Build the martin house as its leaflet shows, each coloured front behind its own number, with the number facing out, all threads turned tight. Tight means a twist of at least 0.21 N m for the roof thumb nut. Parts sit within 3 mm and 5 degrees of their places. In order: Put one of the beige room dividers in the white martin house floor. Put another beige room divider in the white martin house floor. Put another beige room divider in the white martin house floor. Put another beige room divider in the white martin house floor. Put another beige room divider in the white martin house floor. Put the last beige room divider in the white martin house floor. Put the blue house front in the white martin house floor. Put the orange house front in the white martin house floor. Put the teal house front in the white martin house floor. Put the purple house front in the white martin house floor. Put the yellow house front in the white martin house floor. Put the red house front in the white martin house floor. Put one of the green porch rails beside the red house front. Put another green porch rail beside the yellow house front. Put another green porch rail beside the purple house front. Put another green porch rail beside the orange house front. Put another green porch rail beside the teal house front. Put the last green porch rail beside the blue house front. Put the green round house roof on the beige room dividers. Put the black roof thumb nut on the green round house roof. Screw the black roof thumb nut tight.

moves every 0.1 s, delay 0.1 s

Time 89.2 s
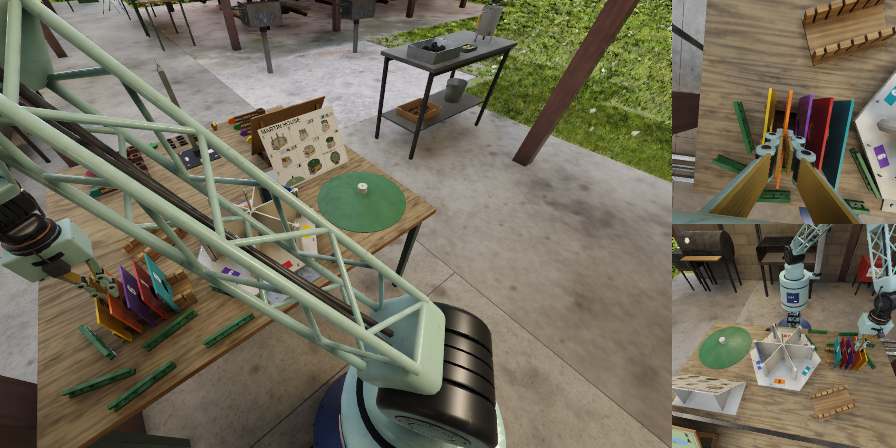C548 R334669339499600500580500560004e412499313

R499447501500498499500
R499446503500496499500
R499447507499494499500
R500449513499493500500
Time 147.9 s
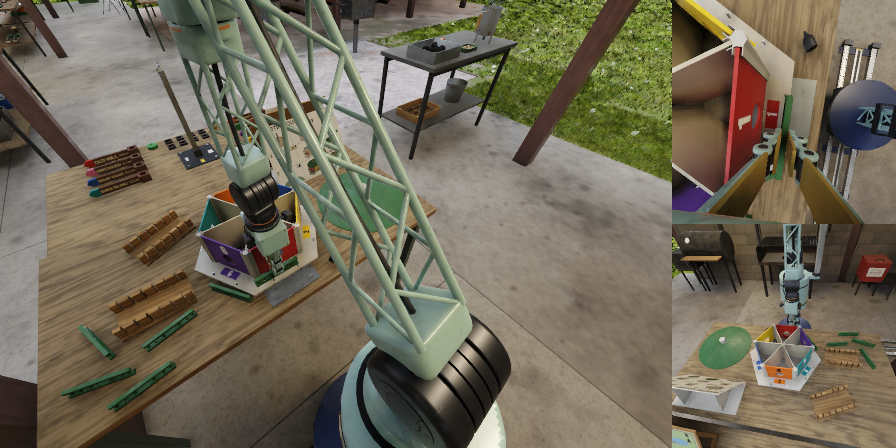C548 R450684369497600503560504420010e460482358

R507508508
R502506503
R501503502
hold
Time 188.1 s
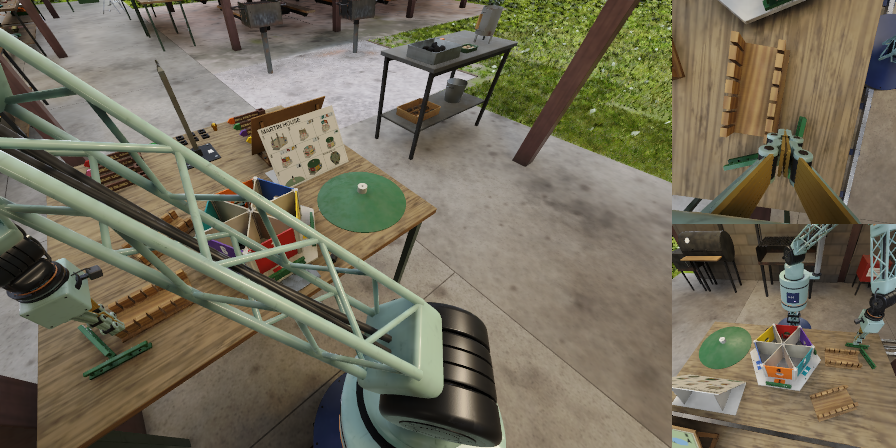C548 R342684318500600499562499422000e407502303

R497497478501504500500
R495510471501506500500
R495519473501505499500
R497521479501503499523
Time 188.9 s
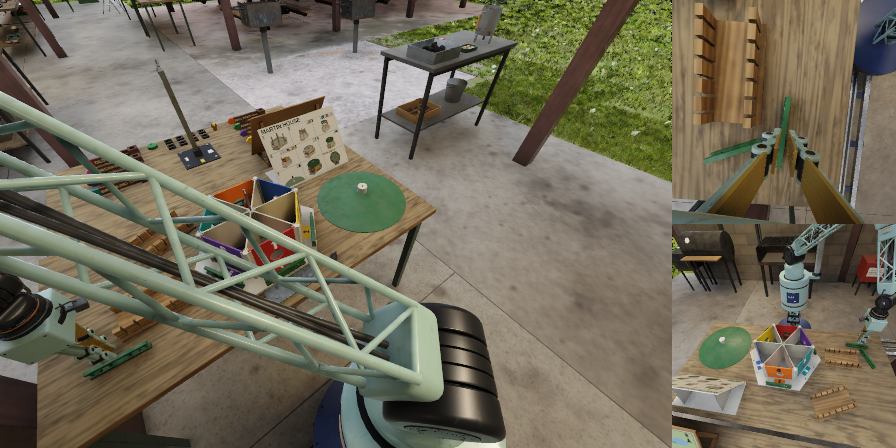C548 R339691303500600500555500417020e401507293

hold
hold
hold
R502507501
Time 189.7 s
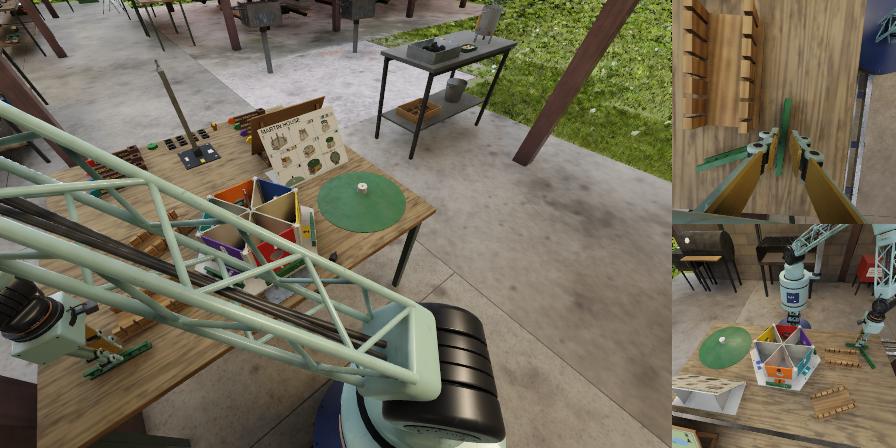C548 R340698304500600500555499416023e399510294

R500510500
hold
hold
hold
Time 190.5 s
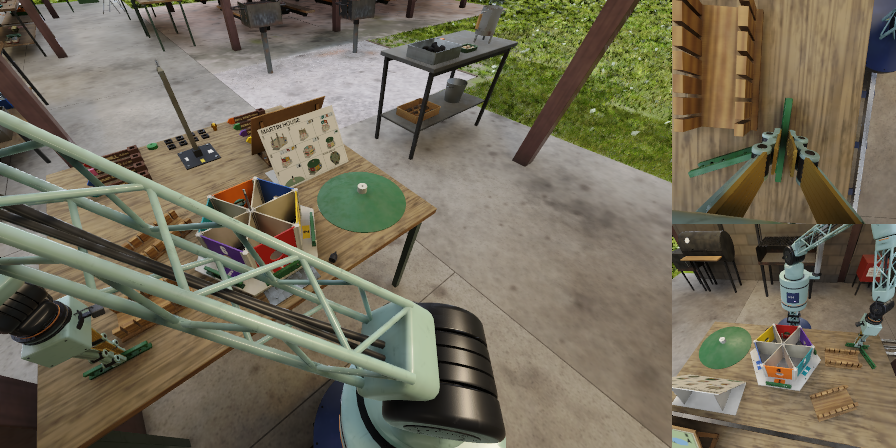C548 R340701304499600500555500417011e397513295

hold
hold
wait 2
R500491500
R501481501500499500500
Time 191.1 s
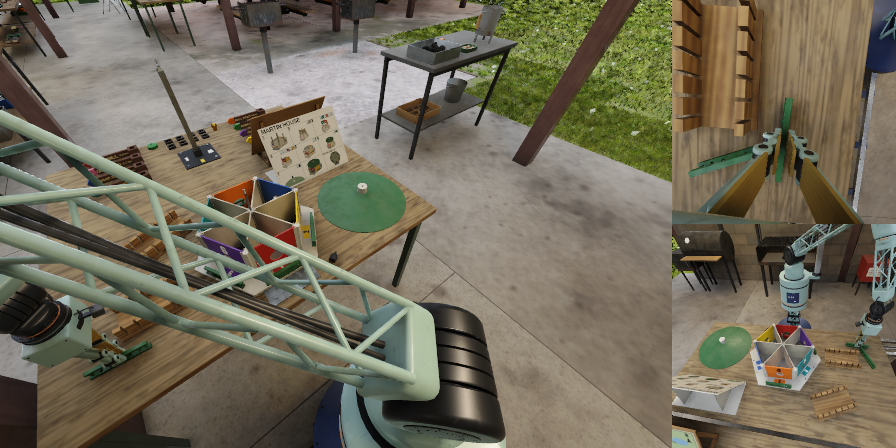C548 R341701304499600500555500417010e397513295

R504470506500497499500
R507466514500496499500
R511468525500493499500
R514474535499491499500
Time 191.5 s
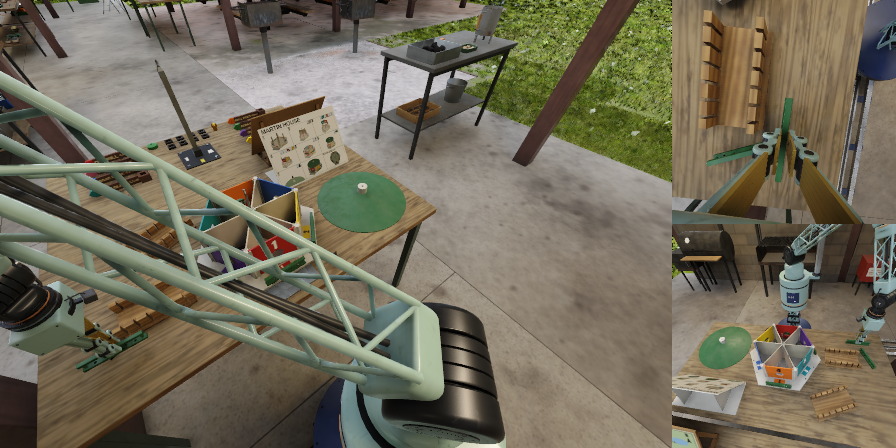C548 R343688308499600500559501420010e403504296

R515483542499489499500
R514488545500487498500
R513493544500487499500
R512496544501487499500
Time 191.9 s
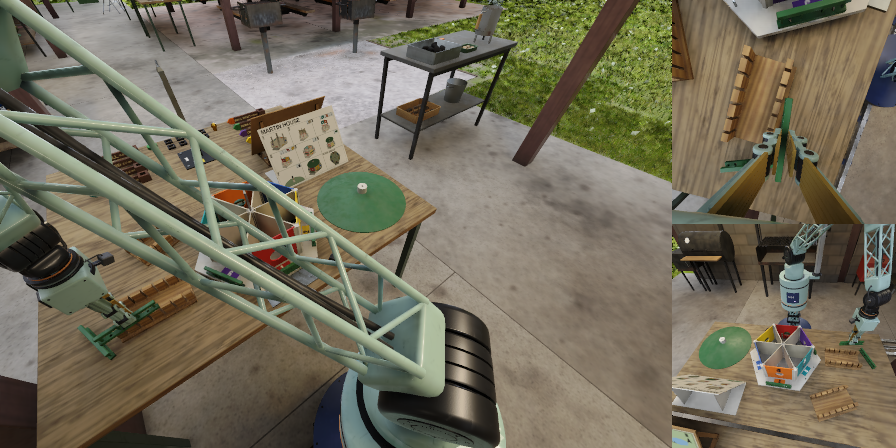C548 R349681326500600498573499432010e411498307

R512497544501486499500
R510499543501485499500
R509500543501485499500
R509500543501485499500
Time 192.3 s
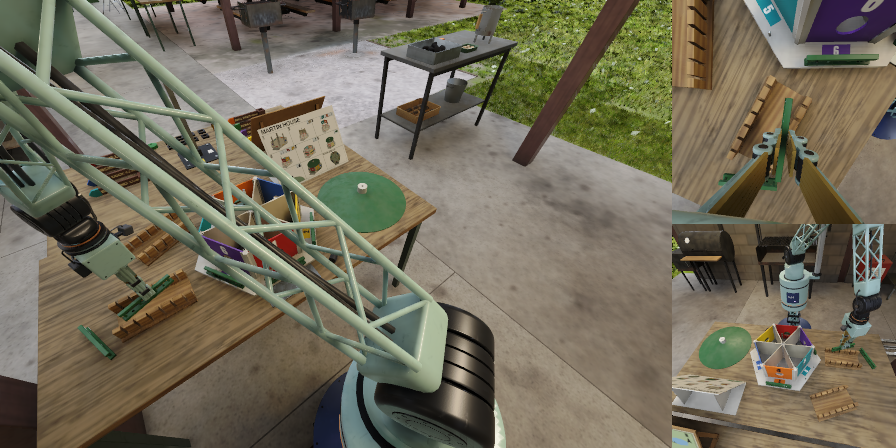C548 R354679346501600497586498450010e415498320

R509501543501485499500
R509502543501486499500
R509502543501486499500
R508502544501485499500
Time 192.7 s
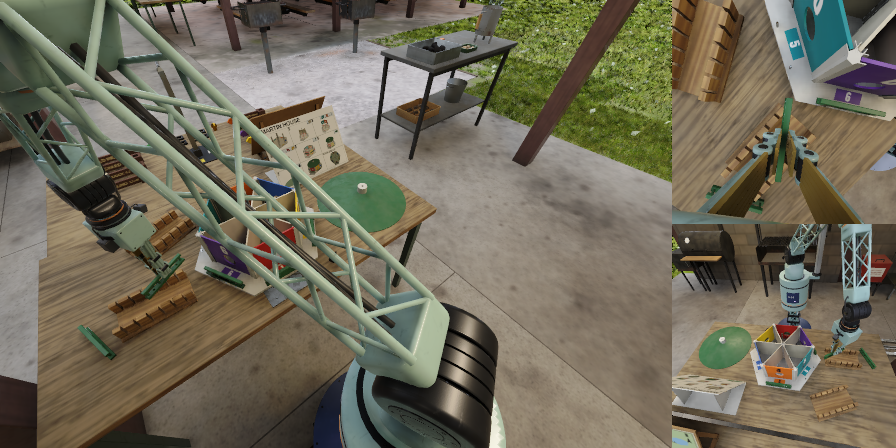C548 R358680365503600497595496471010e418501332

R508503544501486500500
R508504544502486500500
R509504545502486500500
R509505546502487499500
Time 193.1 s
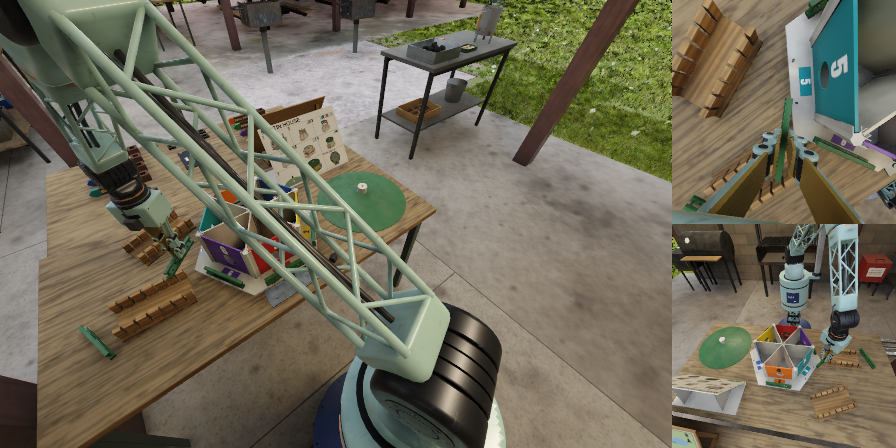C548 R362681384504600498600496493010e421505344

R508507546501489499500
R508508544501490500500
R507508537502493500500
R505509528502496500500
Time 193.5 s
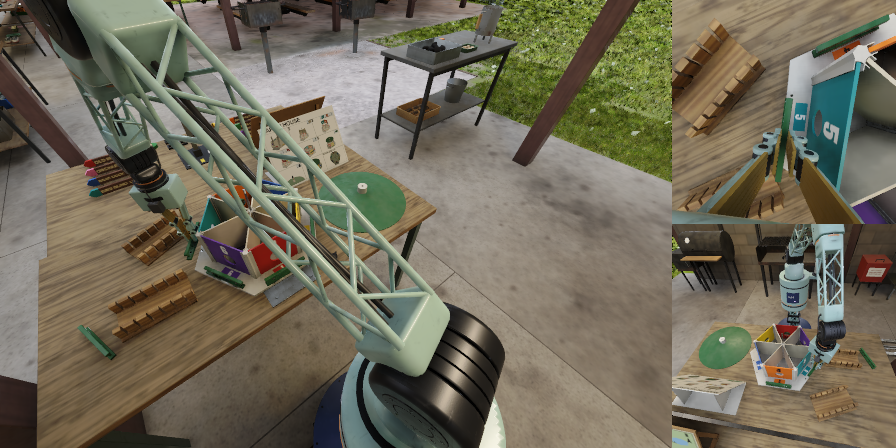C548 R366685406506600498599495511010e424514357

R503508518502498500500
R502505510
R501502504
R500501501
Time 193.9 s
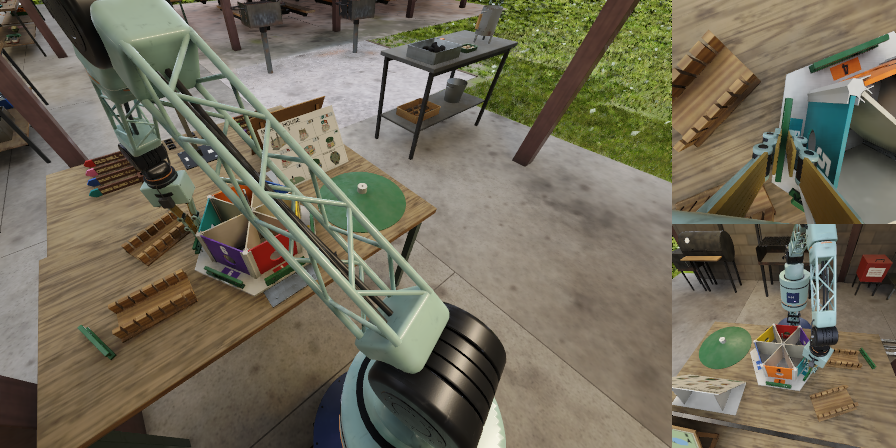C548 R367687411506600500599494513010e424516361

hold
hold
hold
R500503500
R500506500
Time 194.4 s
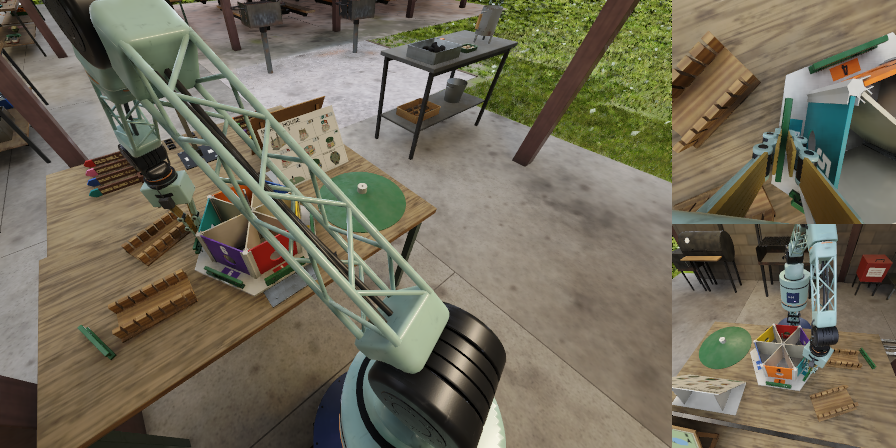C548 R367687411506600500599494512010e424516360

R500507500
R500506500
R500507500
R500509500
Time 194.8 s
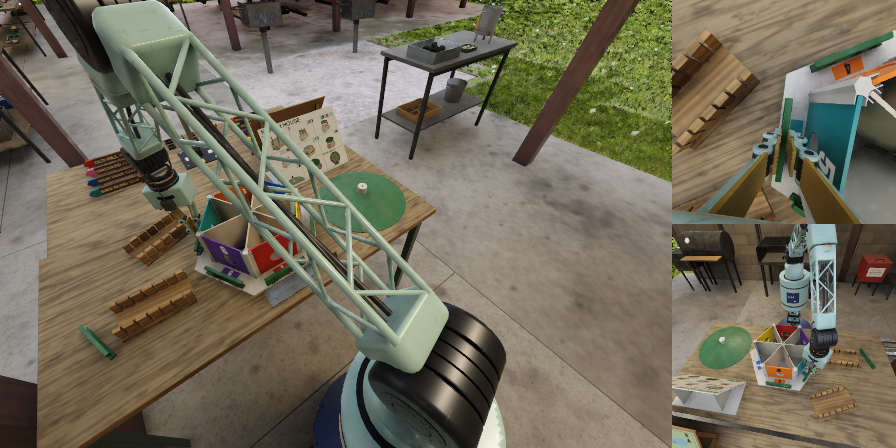C548 R367690411506600500599494512010e423519361

R500509500500500501500
R500508500
hold
R500502500
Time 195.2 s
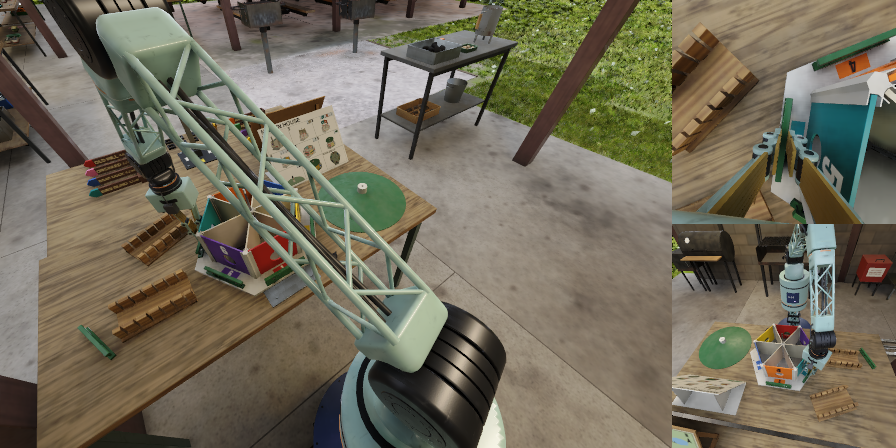C548 R367694411505600500599495512010e423520362

hold
hold
R500500500
hold
hold
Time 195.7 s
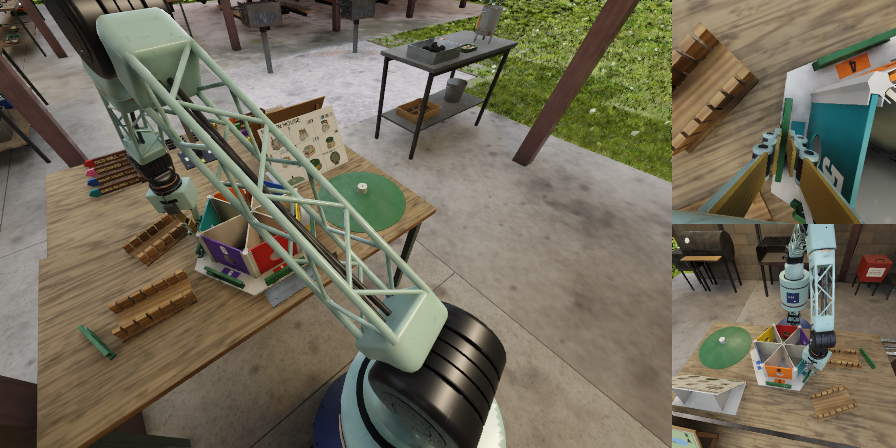C548 R367694411505600500599495512010e423520362

hold
R500500500500500500510
R500500500500500500509
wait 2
R500497500500500500503
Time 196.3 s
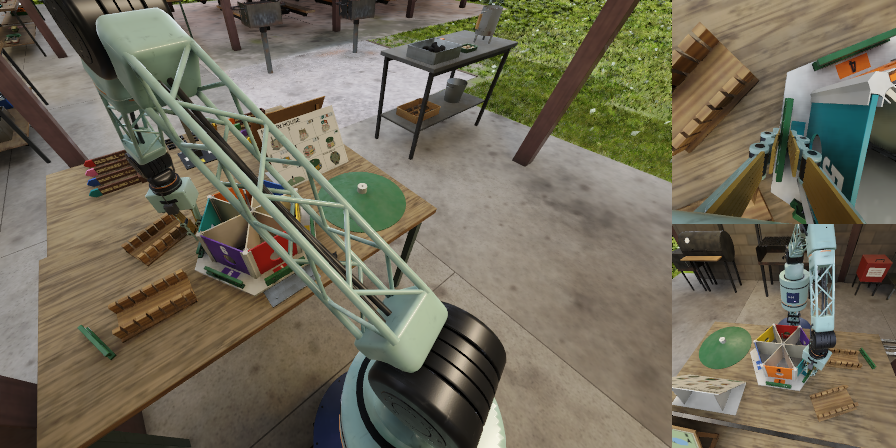C548 R367694411505600500599495512020e423520362

R500490500
R498481497500499500500
R494475488500497500500
R488474478500495500500
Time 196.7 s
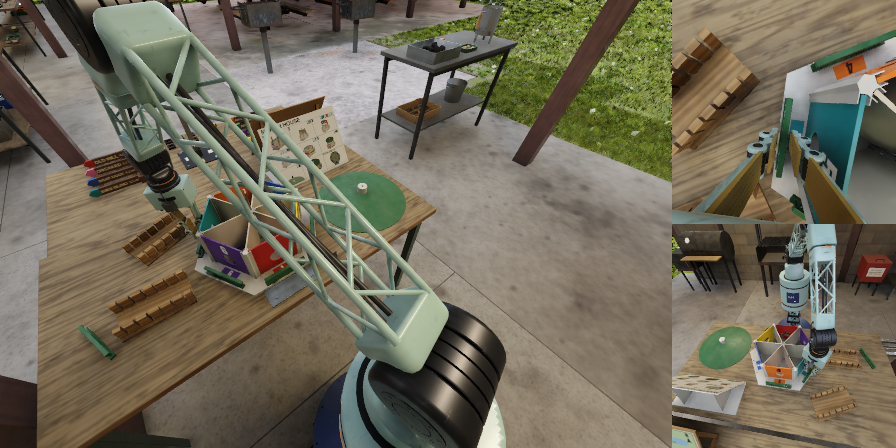C548 R366690411505600500599495513023e424517361

R482480466500492500500
R477486459500490500500
R475492456499489500500
R476497457499488500500
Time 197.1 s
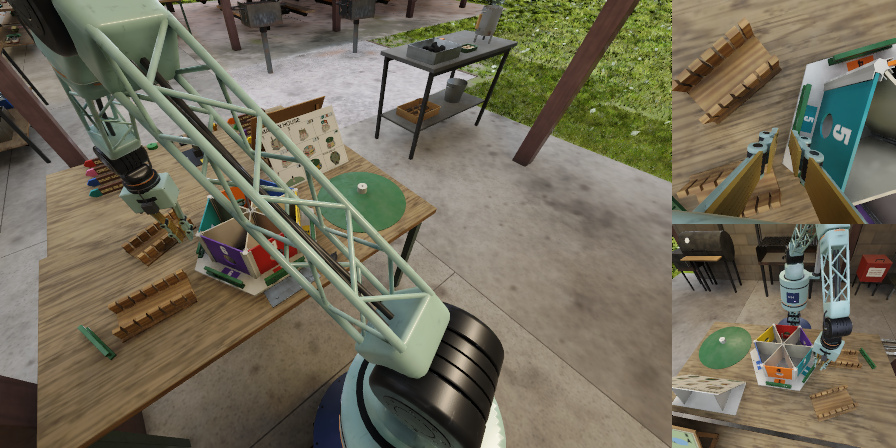C548 R359680397504600502597496524023e422509350

R476500458499488500500
R476501458499488501500
R476503459499487501500
R476504459498486501500
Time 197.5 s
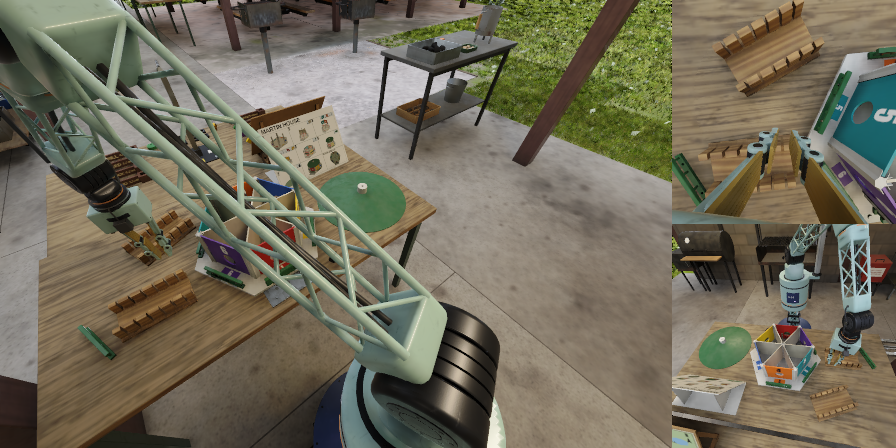C548 R349680378504600502591496542023e415508338

R476505459498486501500
R477505460499487501500
R476505459499487501500
R476506459498487501500
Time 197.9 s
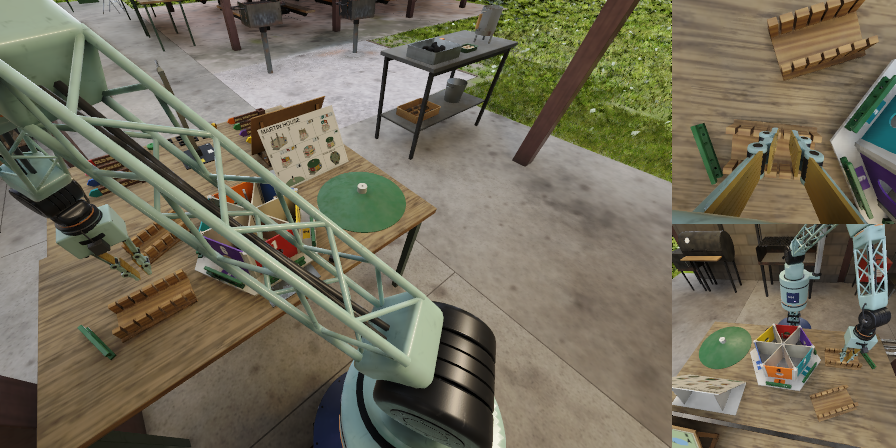C548 R338682360503600502580496560023e408510327

R477507458498487502500
R477508458499488502500
R476508457499488501500
R476508457498489501500
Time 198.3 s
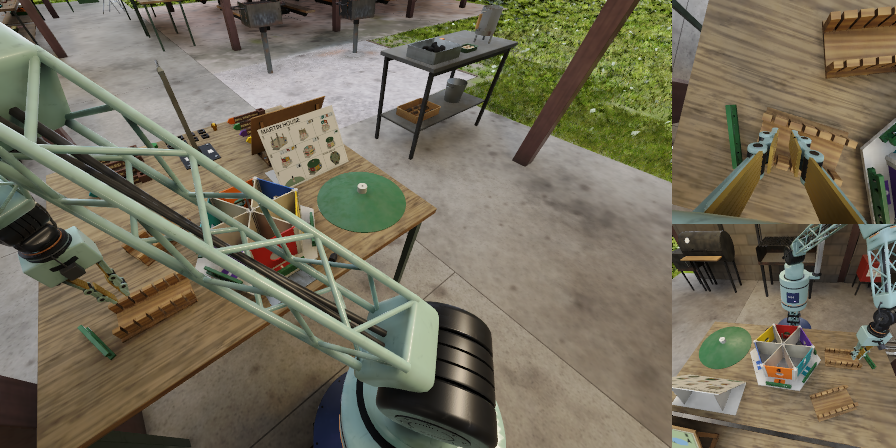C548 R327685342501600502567498574023e402513315

R478508458498490501500
R481509462499492502500
R485510468499494501500
R490509476499497501500
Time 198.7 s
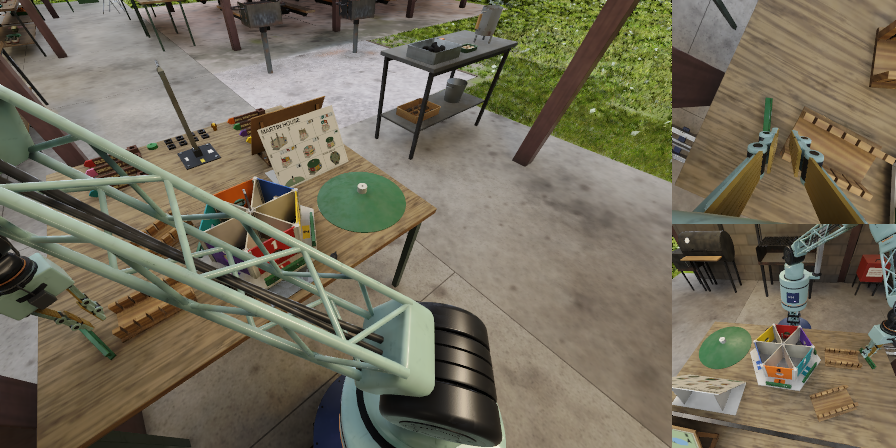C548 R318688323501600501554498584023e396518304

R494508485
R498505492
R500502497
hold
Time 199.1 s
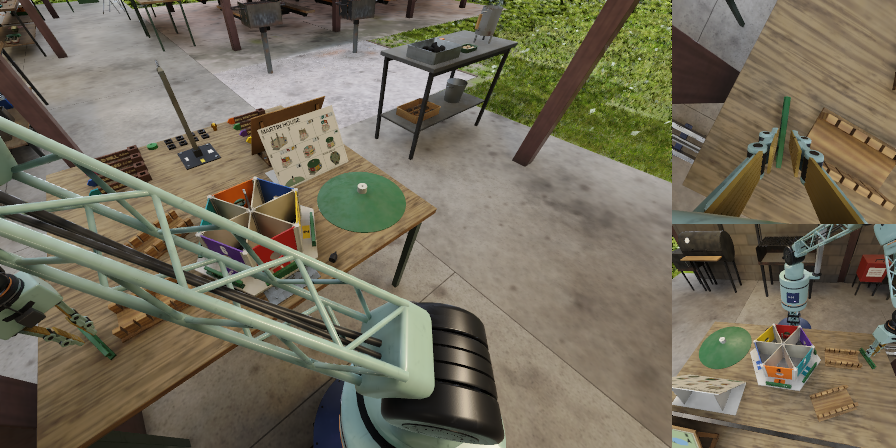C548 R315692316501600501552499585023e393521300

R500501500
hold
R500500500
hold
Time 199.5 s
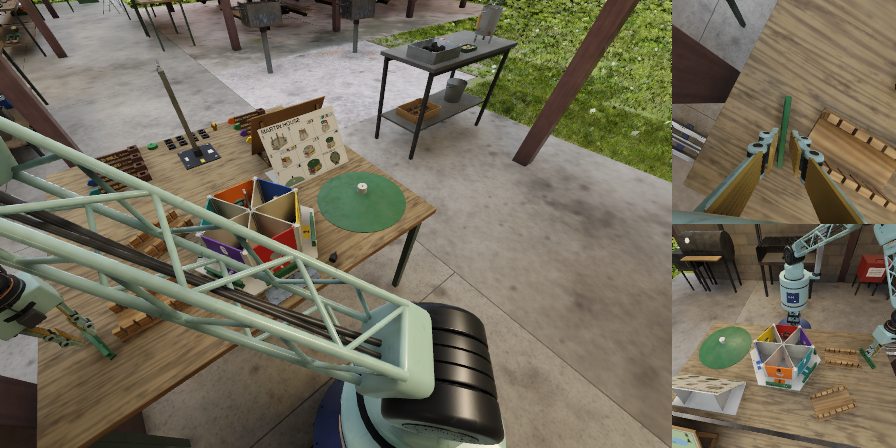C548 R315692315500600500552500585023e393521300

hold
hold
R500507500499499500500
R500514500
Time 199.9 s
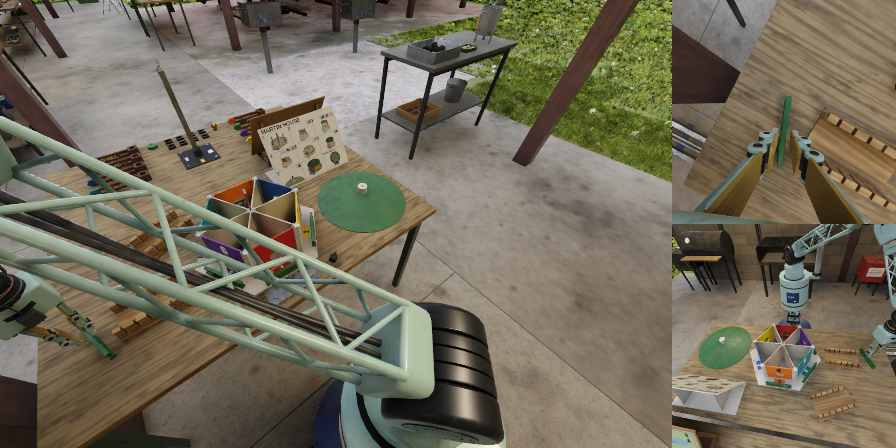C548 R315692315500600500552500585023e393521300

R500519501
R500517500
R500514500
R500509500
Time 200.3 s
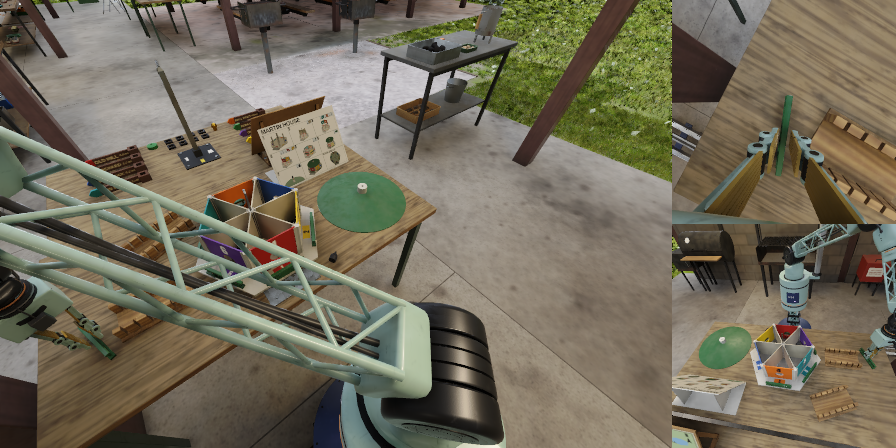C548 R315700316500600499551500586023e391525301

R500503500
hold
R500500500500500500477
R500500500
hold
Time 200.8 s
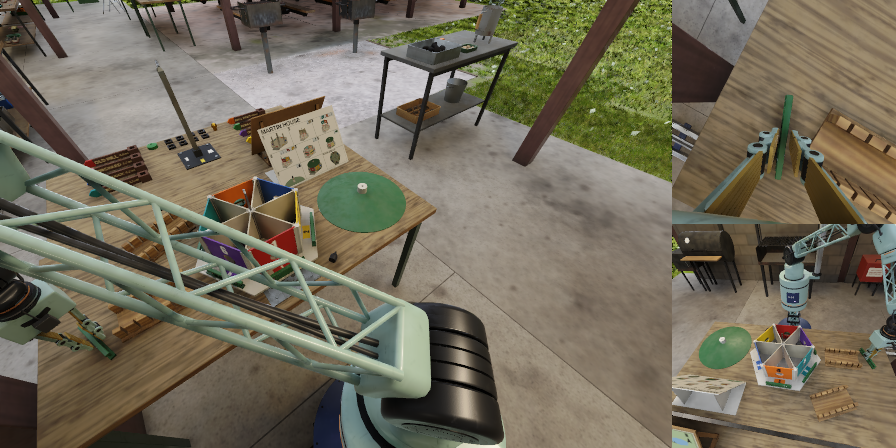C548 R315701316500600499551500586023e390527301

hold
hold
hold
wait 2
R500490500
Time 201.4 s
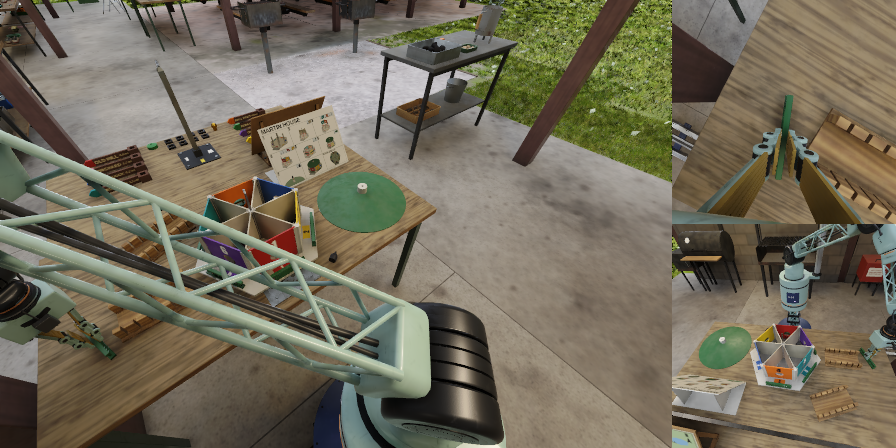C548 R315701316500600499551500586010e390527301

R500478500
R501464502
R501457505
R502450510
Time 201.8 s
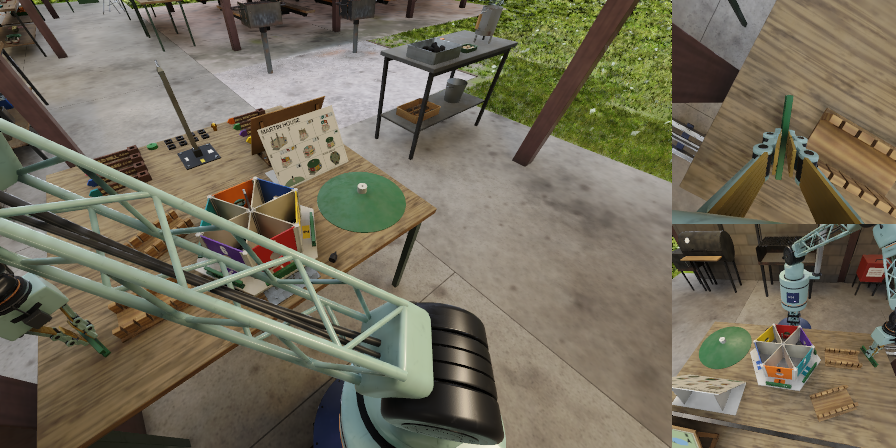C548 R315693316499600500551500586010e394521301

R503449515
R506451522
R508454528
R510459534
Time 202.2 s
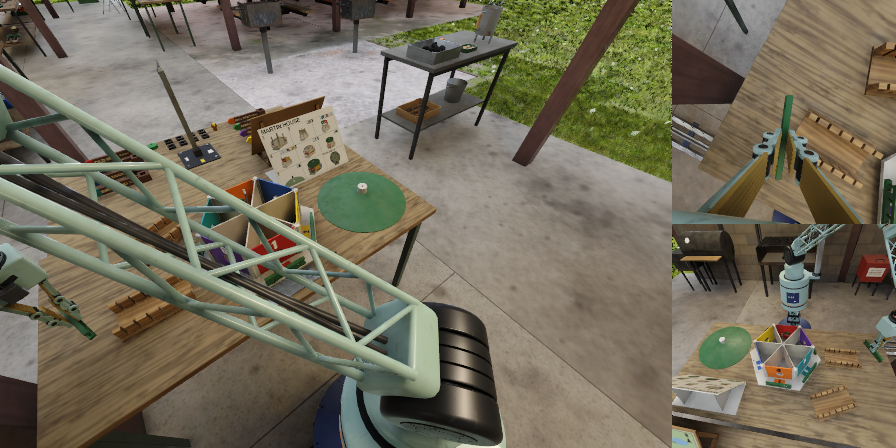C548 R317671322499600500551501586010e403507303

R511463538
R514468542
R516471544
R518476545501499500500
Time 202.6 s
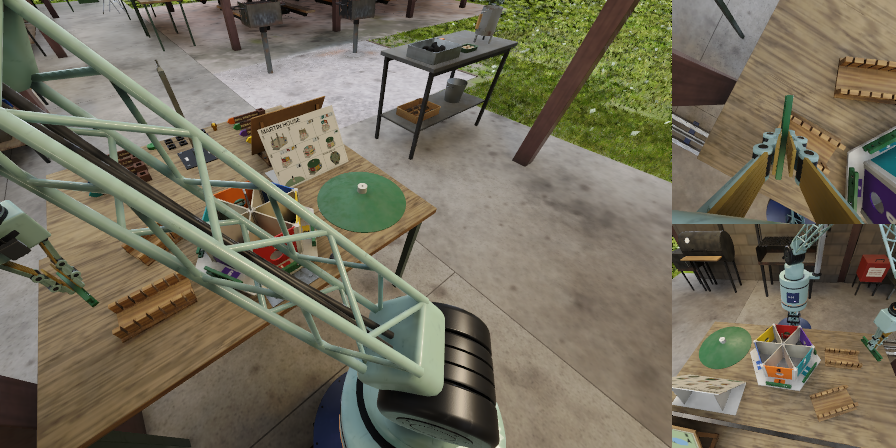C548 R322653339500600499551501586010e412498311

R519478546
R521481547500499499500
R522483547500499499500
R524485546500499499500
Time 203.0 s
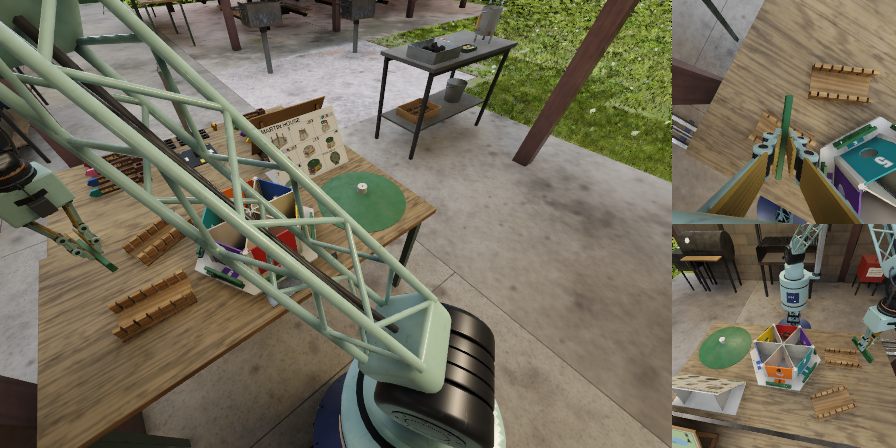C548 R330644359499600499550502587010e421493321

R525486546501498500500
R526489547
R528489546500499499500
R529490545500499499500
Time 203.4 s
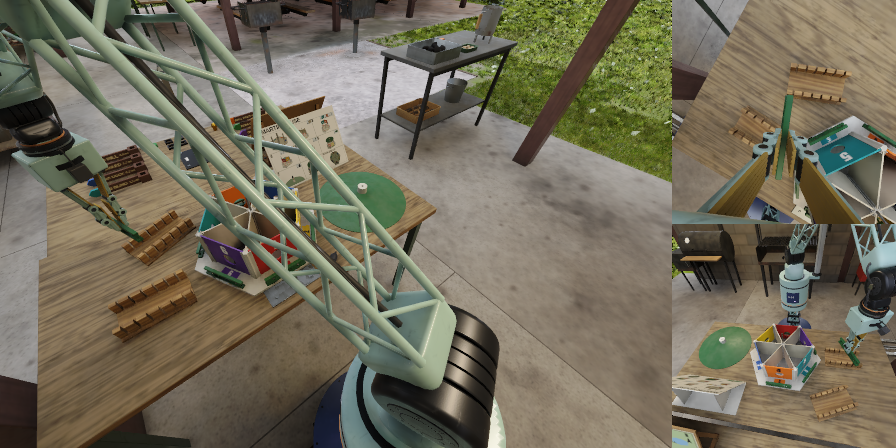C548 R341637380499600498548502588010e429490332

R530491545500498500500
R531493544
R532494544501499499500
R534495543501498499500
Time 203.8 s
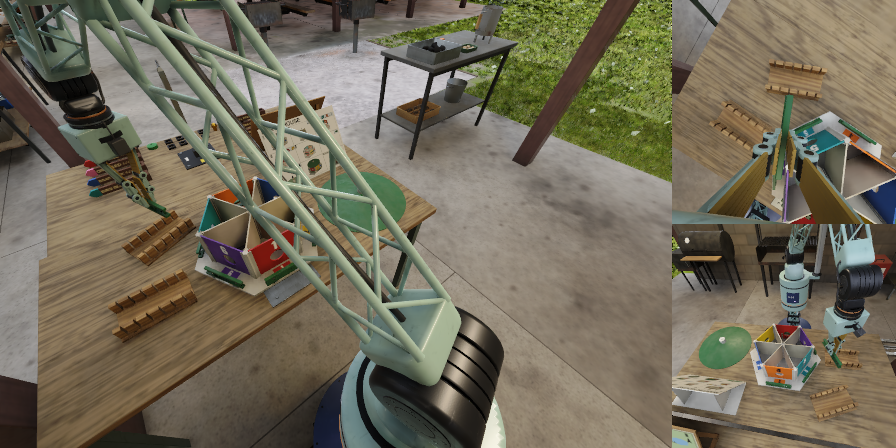C548 R354633399498600496546504589010e437488342

R535496542
R536497541500498500500
R536498540
R538499539500499499500
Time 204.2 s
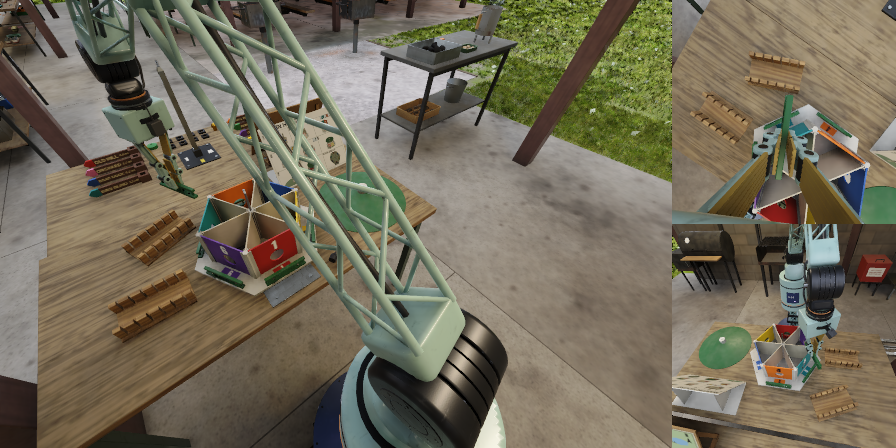C548 R370632418498600496543504590010e446487352

R539501538500499499500
R540503537501498499500
R541503535
R542504533501499500500
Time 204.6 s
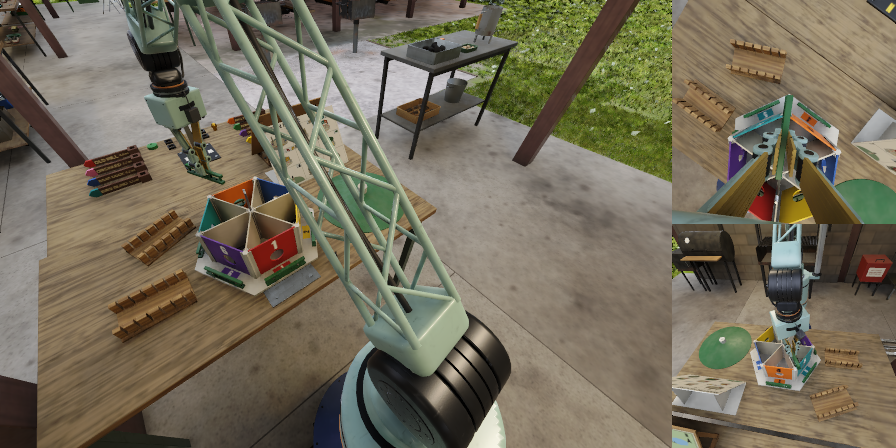C548 R387632435498600495541505591010e455488362

R543506533500499500500
R544509531500499499500
R545511529500499499500
R545514526
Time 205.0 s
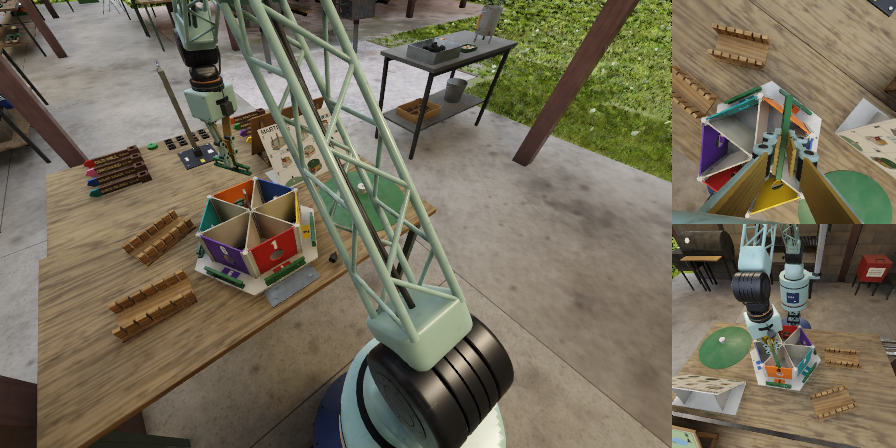C548 R406635450497600494540506592010e465489371

R545517525501499499500
R544522522
R543527519
R539534515
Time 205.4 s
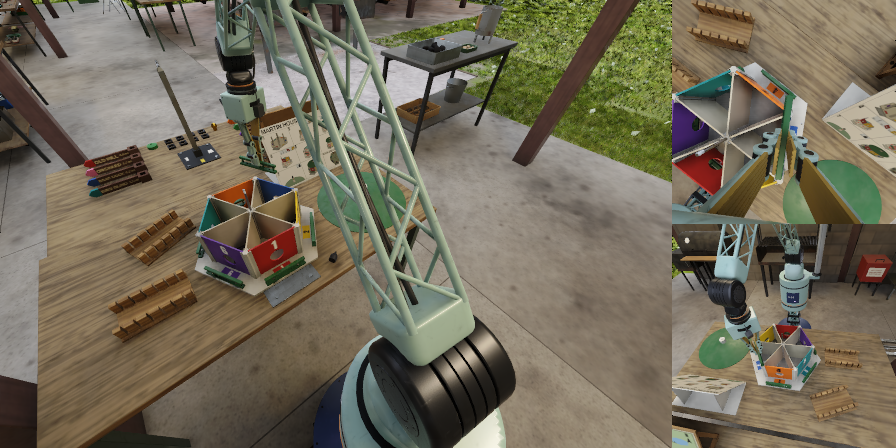C548 R428644462498600494538507592010e477493382

R534538512
R527544508
R519549505
R509551503
